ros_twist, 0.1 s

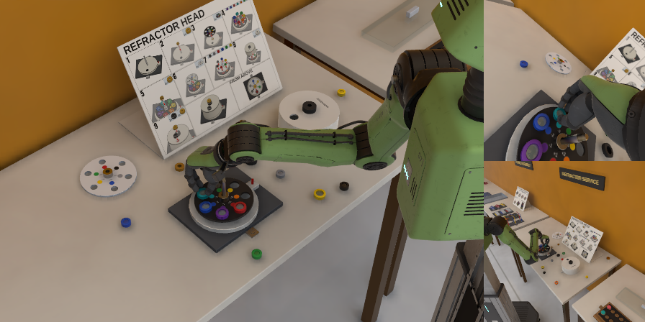R 463 -356 59, 0 0 -100, 74 -67 0, 14, tips 14 35 124, 24 62 125, 6 64 125, -10 40 66. Base. Camera 463 806 1286, -5 -71 -70, -100 7 1

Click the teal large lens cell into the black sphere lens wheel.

twist: {linear: {x: -0.009, y: -0.001, z: 0.187}, angular: {x: 0.03, y: -0.01, z: -0.34}}
gripper: {position: 0.046}
thumb: {thumb_x: 0.004, thumb_y: -0.030, thumb_z: -0.002}
index: {index_x: -0.012, index_y: 0.022, index_z: 0.004}
middle: {middle_x: 0.000, middle_y: 0.000, middle_z: 0.000}
ring: {ring_x: 0.000, ring_y: 0.000, ring_z: 0.000}
cmd_vel: {linear: {x: 0.001, y: 0.000}, angular: {z: 0.01}}
